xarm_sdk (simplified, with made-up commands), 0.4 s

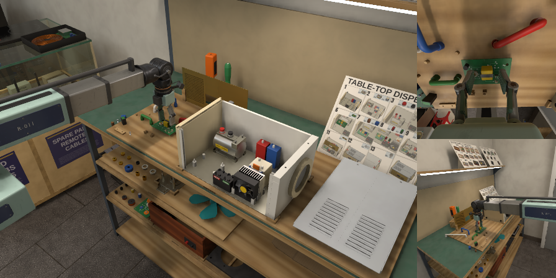R 754 -34 56, 0 0 -100, 0 -100 0, 50. Base. Camera -33 -926 829, 61 52 -60, 63 -77 -2
arm.set_servo_cartesian([754.2, -34.1, 55.6, 179.9, -0.1, 0.0])
arm.set_gripper_position(447)
base.move(0.0, 0.0, 0.0)

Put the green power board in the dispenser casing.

arm.set_servo_cartesian([754.2, -33.8, 53.0, 179.9, -0.1, 0.0])
arm.set_gripper_position(110)
base.move(-0.2, 0.0, 0.0)
